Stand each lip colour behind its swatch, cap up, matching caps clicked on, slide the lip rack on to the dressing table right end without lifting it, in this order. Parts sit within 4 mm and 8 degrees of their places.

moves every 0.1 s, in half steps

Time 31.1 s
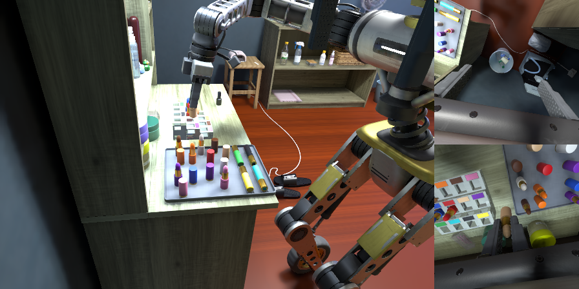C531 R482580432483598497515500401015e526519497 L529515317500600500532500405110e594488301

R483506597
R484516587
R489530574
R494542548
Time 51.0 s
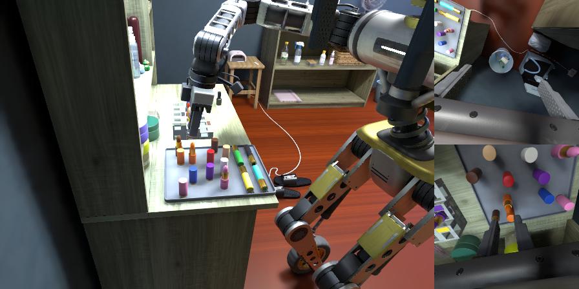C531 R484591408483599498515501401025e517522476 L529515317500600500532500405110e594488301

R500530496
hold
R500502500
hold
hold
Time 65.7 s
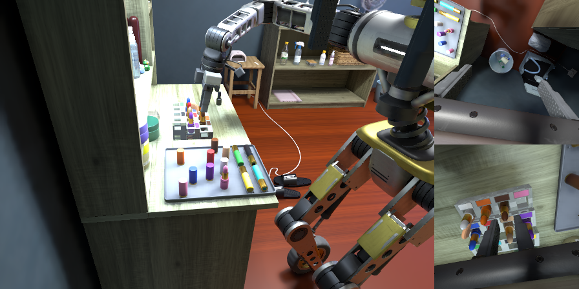C531 R489593455483598497515500401025e539525514 L529515317500600500532500405110e594488301

R515458435
R518482411
R520494405e449480438
R520500405e451484434
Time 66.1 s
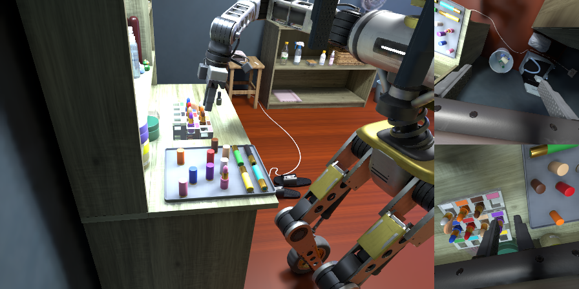C531 R493587438483599498515500401025e531521504 L529515317500600500532500405110e594488301

R521502403e453486426
R521502403e458488422
R521498403
R521500403
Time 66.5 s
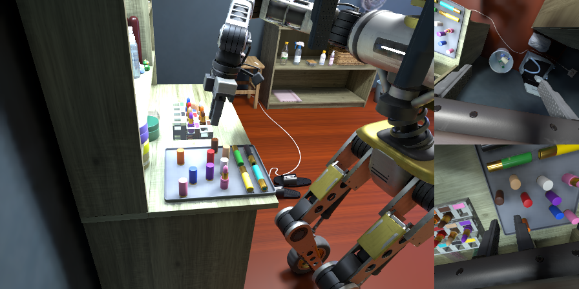C531 R498587416483599498515501401025e521518487 L529515317500600500532500405110e594488301

R521500403
R521500403
R521500403
R520510413
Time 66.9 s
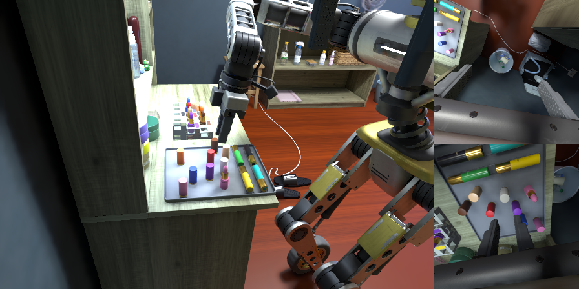C531 R502587394483599498515501401025e516519466 L529515317500600500532500405110e594488301

R517526427e495510426
R510534450e498512448
R503534476
R500526494
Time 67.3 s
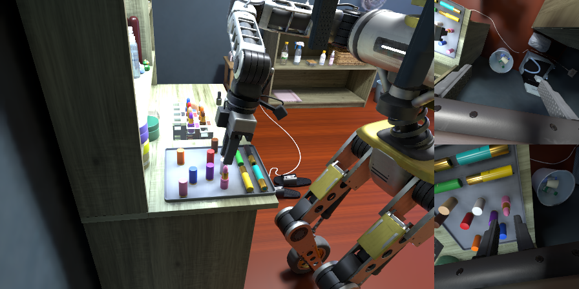C531 R505592383483599498515500401025e515521454 L529515317500600500532500405110e594488301

R500512500
hold
hold
hold
R500522500
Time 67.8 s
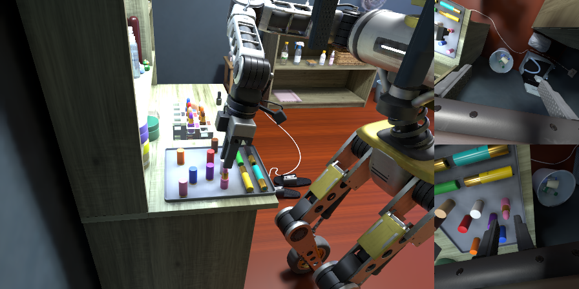C531 R505595383483598498515500401025e515522454 L529515317500600500532500405110e594488301

R500542500
R500546500
R500536500
R500522500
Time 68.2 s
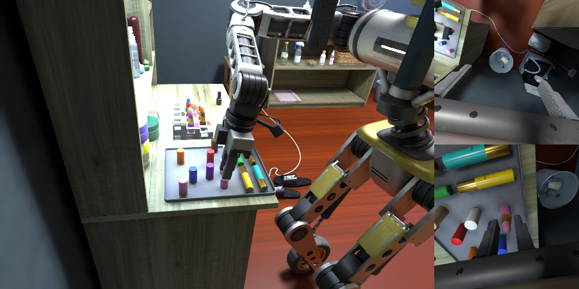C531 R505604383483599498515500401025e515527453 L529515317500600500532500405110e594488301

R500510500
hold
hold
R500500500500500500485
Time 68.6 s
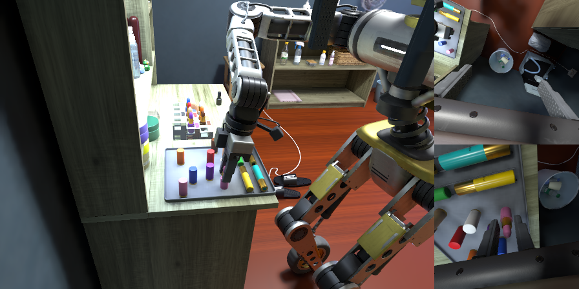C531 R505605383483598498515500401025e515528453 L529515317500600500532500405110e594488301

hold
hold
hold
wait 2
R500476500
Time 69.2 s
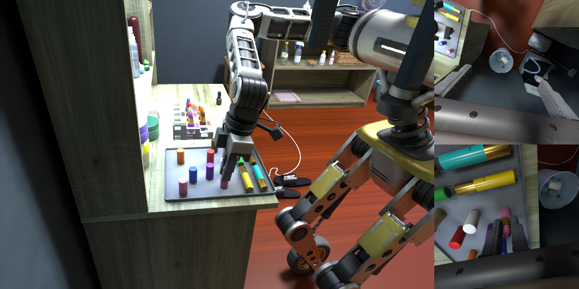C531 R505605383483599498515500401015e515528453 L529515317500600500532500405110e594488301

R500448500
R500426502
R498418510
R490434540
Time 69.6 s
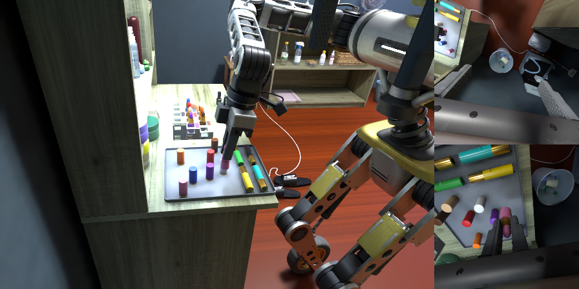C531 R505588385483598497515500401015e515520456 L529515317500600500532500405110e594488301

R485458571
R480480591
R477494599
R477500601e522498593
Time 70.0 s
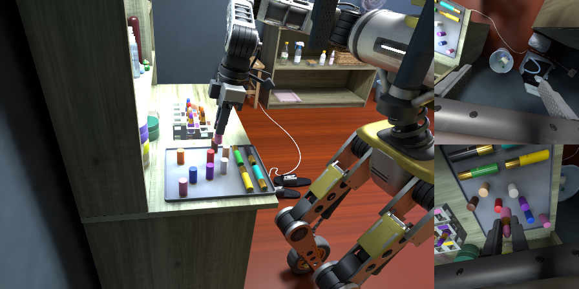C531 R500585405483598497515500401015e517518475 L529515317500600500532500405110e594488301

R477502599e528498591
R477502599
R477500599
R477500599
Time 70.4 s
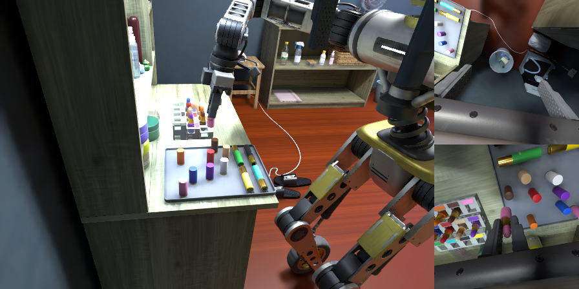C531 R495585427483598497515500401015e525519494 L529515317500600500532500405110e594488301

R477502597
R480514589
R482526577
R488540547
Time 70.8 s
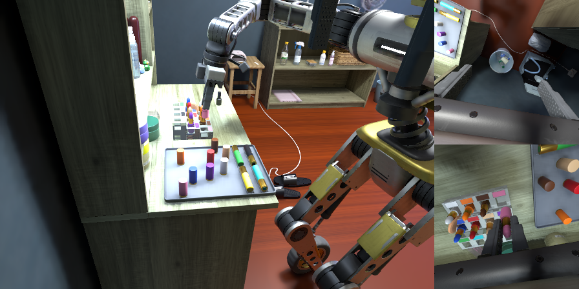C531 R491589445483599497515500401015e534523509 L529515317500600500532500405110e594488301

R495550518e504512506
R500546504e496504496
R500534500e494506494
R498518500
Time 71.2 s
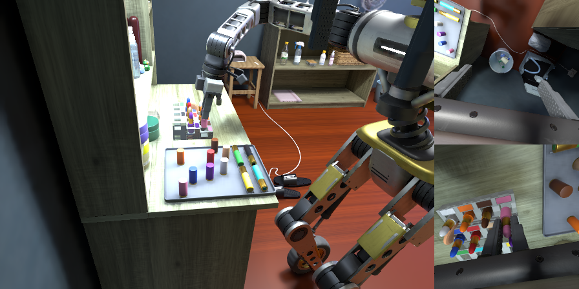C531 R491598446483599498515500401015e534525509 L529515317500600500532500405110e594488301

hold
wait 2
R502502500
R502506500
R502510500
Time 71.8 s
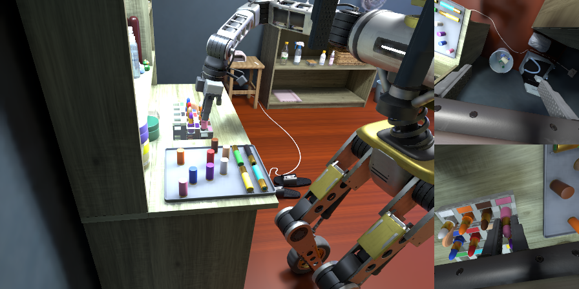C531 R491599446483599498515500401015e534526509 L529515317500600500532500405110e594488301

R500512500
R500512500
R500510500
R500510500
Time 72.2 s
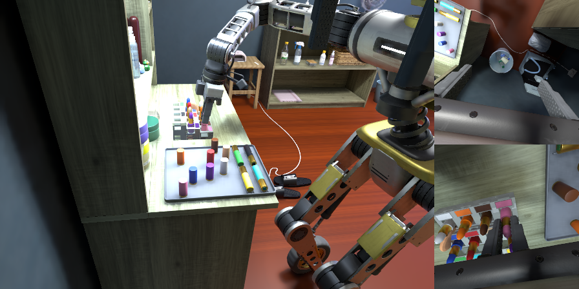C531 R491601446483599498515500401015e533526508 L529515317500600500532500405110e594488301

R500512500
R500512500
R500510500
R500510500
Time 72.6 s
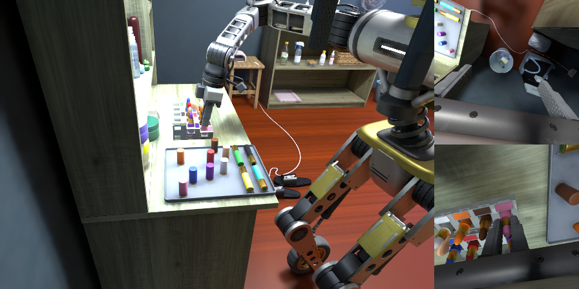C531 R491604446483599498515500401015e533527508 L529515317500600500532500405110e594488301

R500508498
hold
R500500500
hold
R500500500498502500510
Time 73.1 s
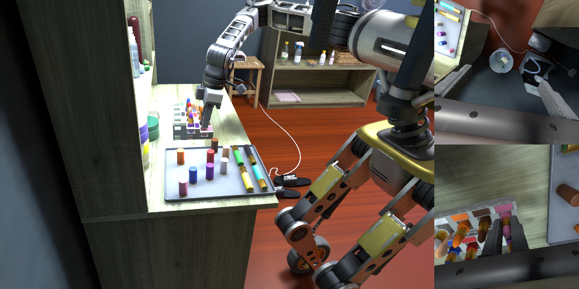C531 R491604446483599498515500401015e533528508 L529515317500600500532500405110e594488301

hold
R500500500500500500500
hold
hold
R500480500
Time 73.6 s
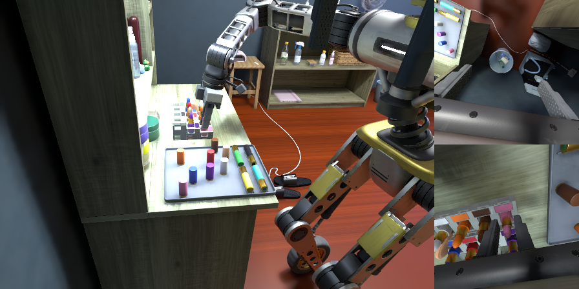C531 R491605446483598497515500401025e533528508 L529515317500600500532500405110e594488301

R500456500
R502432498500502500500
R504418494500508502500
R511440484500518506500
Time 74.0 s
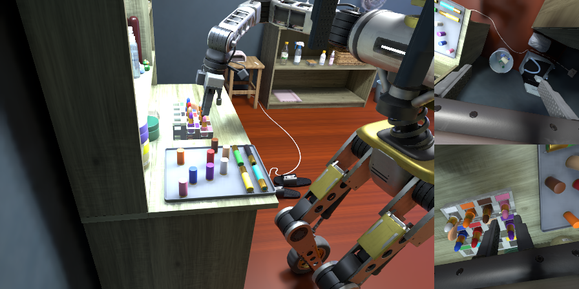C531 R491591446482598497512500401025e535524510 L529515317500600500532500405110e594488301

R519476475500528510500
R521498471500532510500e483488477
R523506471500534510500
R523508471502534510500
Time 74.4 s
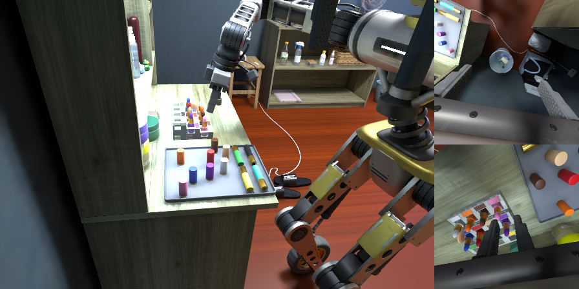C531 R496588440474597502489499401025e532522506 L529515317500600500532500405110e594488301

R523508471504534510500
R523508471503534512500
R525506471503534512500
R525506473504534510500
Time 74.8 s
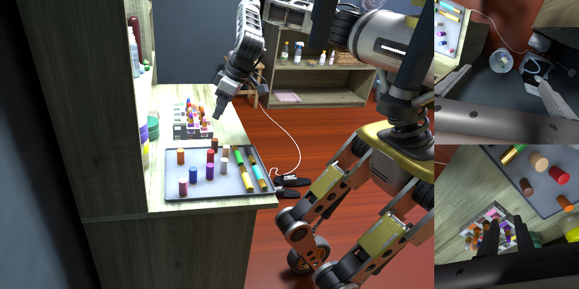C531 R501590434468594513464500407025e525521497 L529515317500600500532500405110e594488301

R525506473504534510500
R525508473504534510500
R525506473506534508500
R525506473508536508500
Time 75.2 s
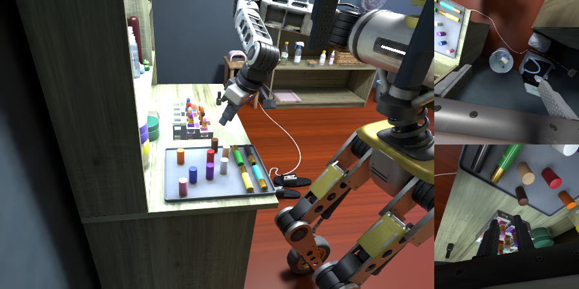C531 R506591429466591523444500417025e519522483 L529515317500600500532500405110e594488301

R525506473508534508500
R527506473508534508500e483502433
R529506473508534506500e487504433
R527508473508534506500e493498428
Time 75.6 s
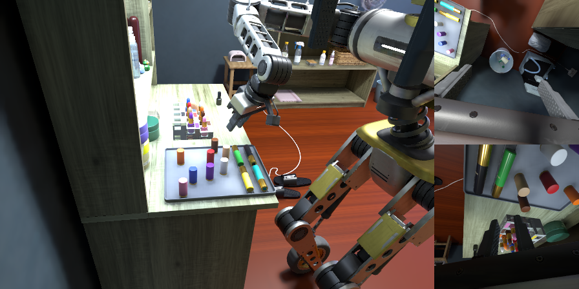C531 R512592423468587537424500435025e516523468 L529515317500600500532500405110e594488301

R527508473510534506500e497490426
R529504473510534506500e501486428
R529504473510534504500e505486430
R529506473510534504500e509488430
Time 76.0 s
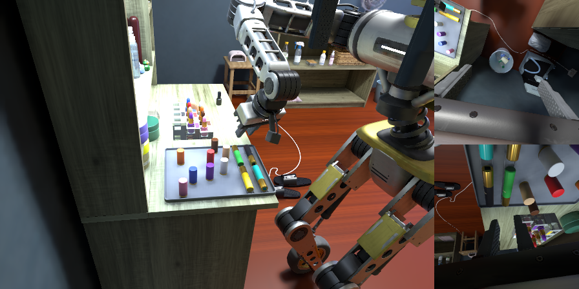C531 R519594416477582553408500460025e516520451 L529515317500600500532500405110e594488301

R529508473510534504500e511492436
R527518475508530502500e511508444
R523534479508526500500
R515540487506518500500
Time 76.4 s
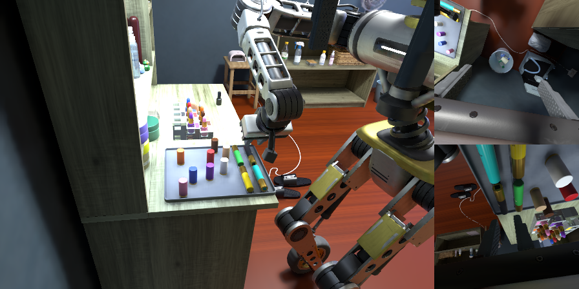C531 R525598411489577563402500482025e518522439 L529515317500600500532500405110e594488301

R506536494
R502524498
hold
hold
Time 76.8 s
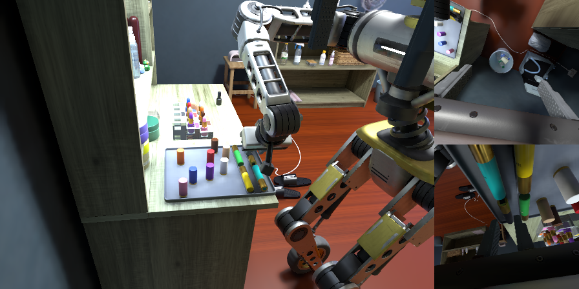C531 R526603410490577564401500485025e518526437 L529515317500600500532500405110e594488301

hold
R500516502
R500532502
R500534502
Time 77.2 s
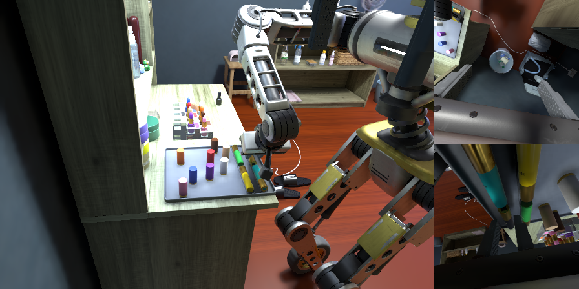C531 R526607410490577564401500485025e518528436 L529515317500600500532500405110e594488301

R500526500
R500516500
R500508500
hold
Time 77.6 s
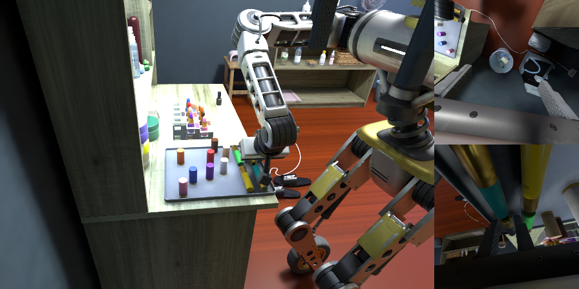C531 R526611410490577564401500485025e519531435 L529515317500600500532500405110e594488301

hold
R500500500500500500485
hold
hold
hold
R500500500500500500493
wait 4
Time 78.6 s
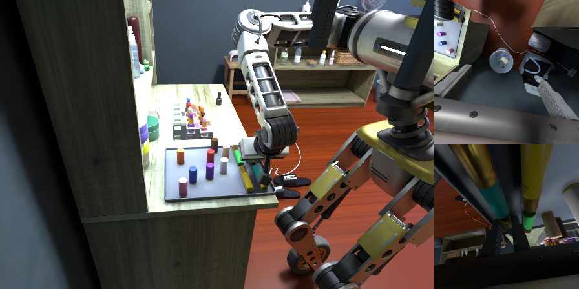C531 R526611410490577564401500485017e519531435 L529515317500600500532500405110e594488301

R500474500
R496446502498500500500
R483434511488500497500
R471434523476500495500
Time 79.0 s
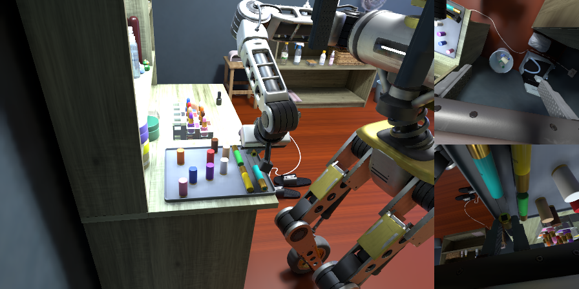C531 R524601411491579560401500485017e517524441 L529515316500600500532500405110e594488301

R460444532468500495500
R454456536466500496500
R454462536464500494500
R452464536464500494500
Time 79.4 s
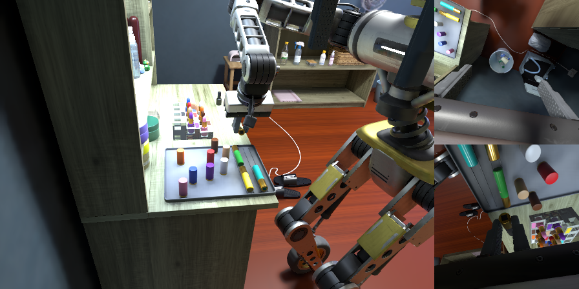C531 R515591418494592538401500485017e516516466 L529515317500600500532500405110e594488301

R452464536464502494500
R454462534464500494500
R454462534464500496500
R452462536464500496500
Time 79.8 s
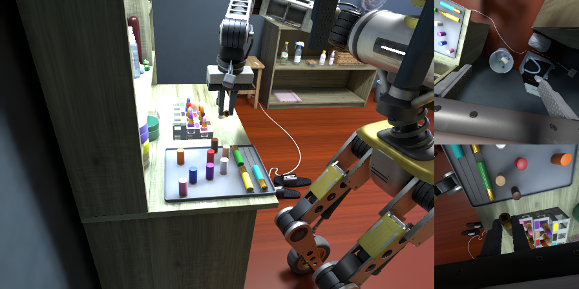C531 R504582426498599511401500485017e523516489 L529515317500600500532500405110e594488301

R452460536464500494500
R452460534464500494500
R454460534464500494500e537510556
R454458536464500494500e534508546
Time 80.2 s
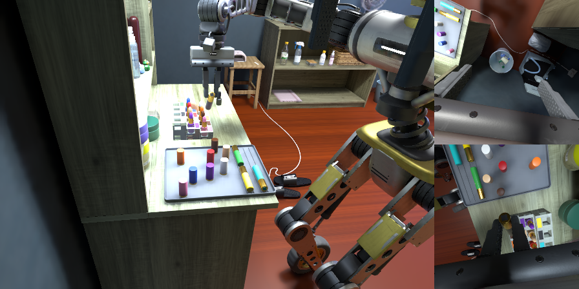C531 R494573434503598483401500485017e531519504 L529515317500600500532500405110e594488301

R452456534464500494500
R452458534464500494500
R452458536464500496500
R454456536464500496500
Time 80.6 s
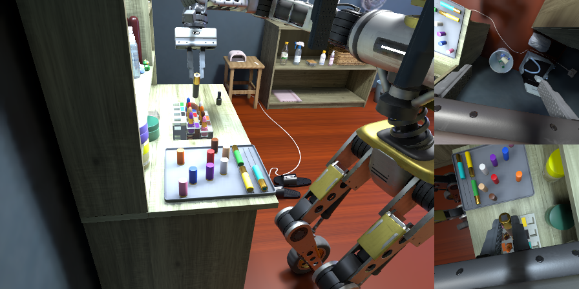C531 R483564442506590456401500486017e536522511 L529515317500600500532500405110e594488301

R454456536464500494500
R454456536464500494500
R454460536464500494500
R456472534466500496500
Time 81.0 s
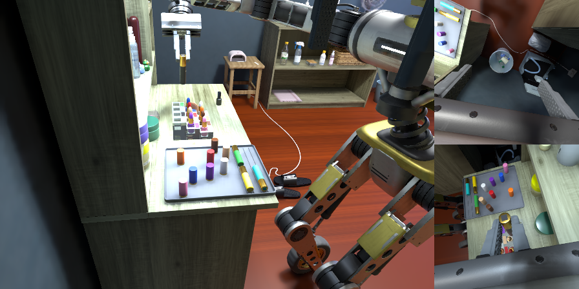C531 R473554450510574433401500486017e535524510 L529515317500600500532500405110e594488301

R469510523476500497500
R481550511486500497500
R492570506
R498574502
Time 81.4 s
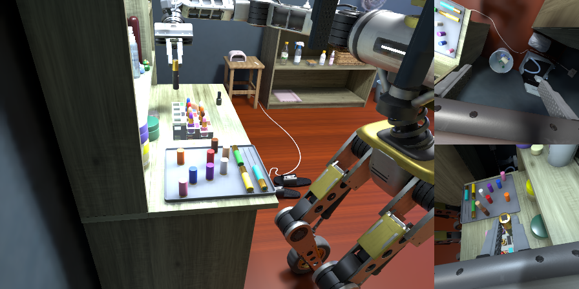C531 R468562453511564424401500485017e533529508 L529515317500600500532500405110e594488301

R502572500
R500570500e496514498
R500558502
R500540500
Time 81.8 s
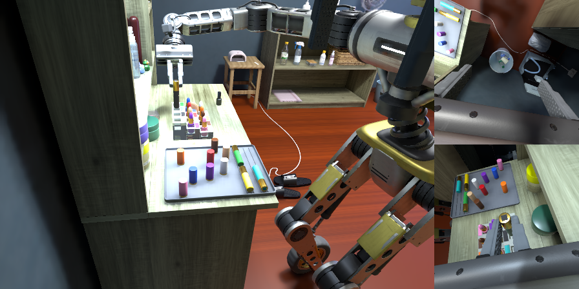C531 R469577453511564424401500486017e533532508 L529515317500600500532500405110e594488301

R500522500
hold
hold
hold
R500502500
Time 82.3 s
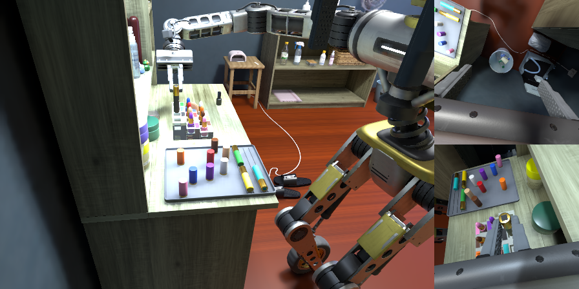C531 R469579453511564424401500486017e533533508 L529515317500600500532500405110e594488301

R500506498
R502510498
R502512500
R500512502
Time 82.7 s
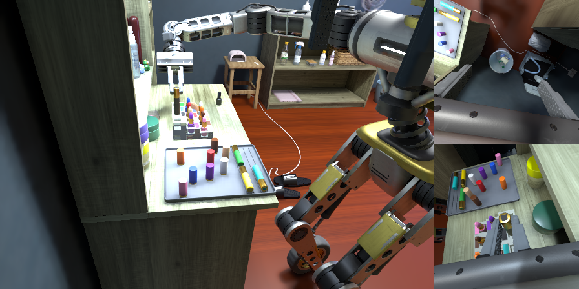C531 R469581453511564424401500486017e533534508 L529515317500600500532500405110e594488301

R500510500
R500510498
R500512500
R500512500
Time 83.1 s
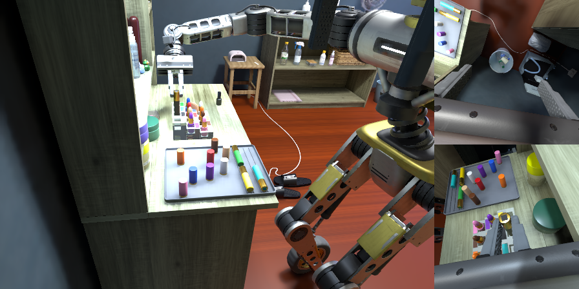C531 R469584453511564424401500486017e532535507 L529515317500600500532500405110e594488301

R500510500
R500510500
R500512500
R500512500
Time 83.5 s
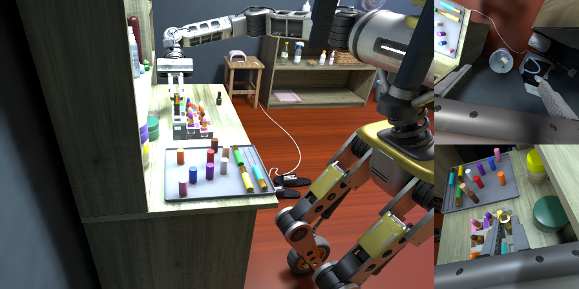C531 R469586453511564424401500485017e532536507 L529515317500600500532500405110e594488301

R500512500
hold
R500502502
hold
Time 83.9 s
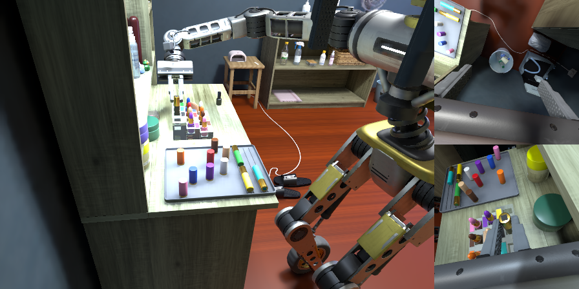C531 R469588453511564424401500486017e532537507 L529515317500600500532500405110e594488301

hold
R500500500500500500510
R500500500500500500507
hold
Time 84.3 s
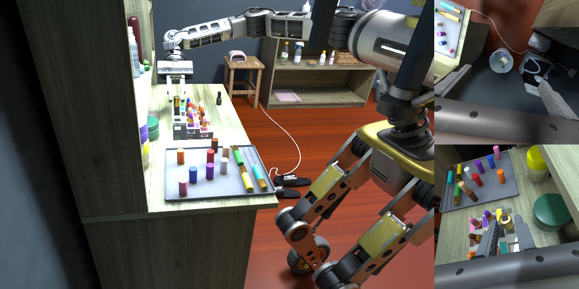C531 R469588453511564424401500486024e532537507 L529515317500600500532500405110e594488301

R500484500
R500460500
R506440492504500500500
R515430481510500502500
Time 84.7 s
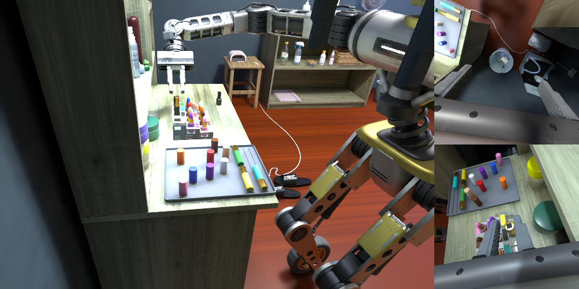C531 R469580453511565425401500486024e533534508 L529515317500600500532500405110e594488301

R530452463518500503500
R547496446528500503500
R555526437536500506500
R557534433536500506500e492480492
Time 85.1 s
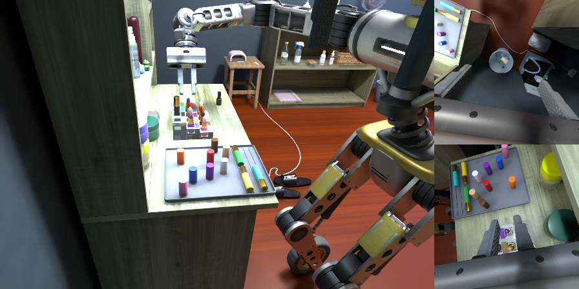C531 R480578440508581443401500486024e536529511 L529515317500600500532500405110e594488301

R557534433536500504500
R557534435536500504500
R557534435536500506500
R557532435536500506500
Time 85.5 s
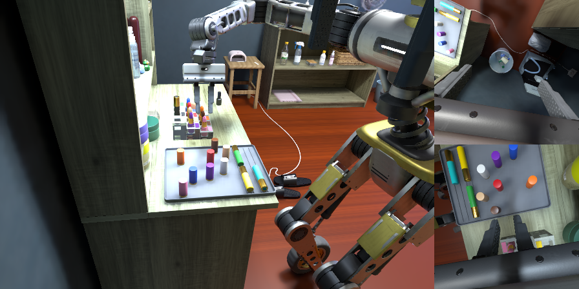C531 R493586425504594467401499485024e531525505 L529515317500600500532500405110e594488301

R557530435536500504500e453476426
R557530437536500504500e452472410
R557530437538502506500
R557530437536502506500
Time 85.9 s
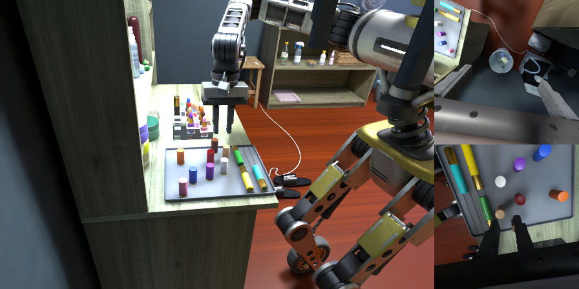C531 R505592411500600495401500485024e520519485 L529515317500600500532500405110e594488301

R557530437536500506500
R557528437536500506500
R557526435536500504500
R557526435536500504500
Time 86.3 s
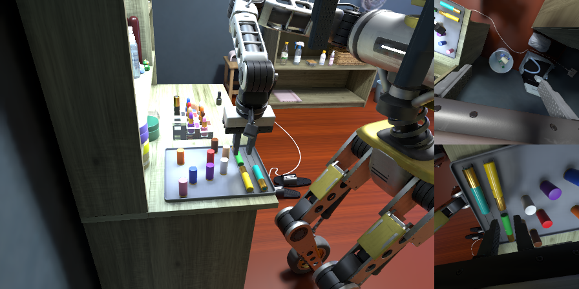C531 R518598397497597523401500485024e516519456 L529515317500600500532500405110e594488301

R555526437534500506500
R553524440532500505500
R544518452526500503500
R530512465518500503500
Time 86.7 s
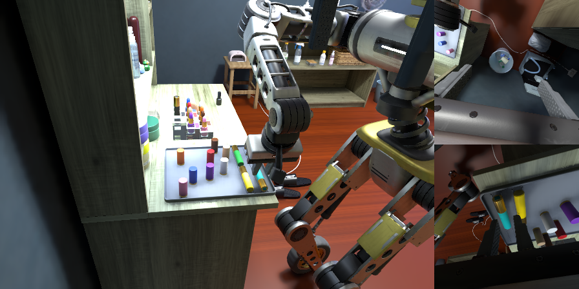C531 R527603386494590542401500486024e522524429 L529515317500600500532500405110e594488301

R517506481510500500500
hold
hold
hold
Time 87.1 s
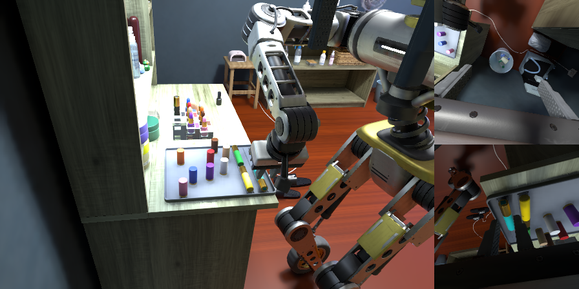C531 R530603384494588547401500486024e524526424 L529515317500600500532500405110e594488301

hold
R498518500
R498534502
R500534502
R502526500
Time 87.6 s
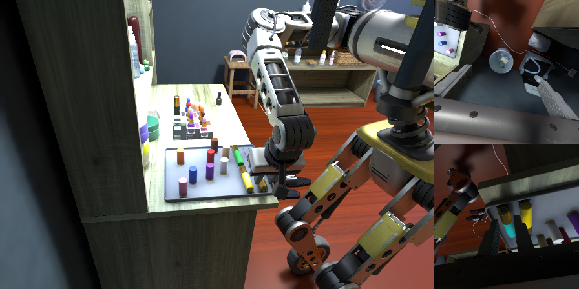C531 R529609384494588546401500486024e524529423 L529515317500600500532500405110e594488301

R500516500
R500508500
hold
R500502498
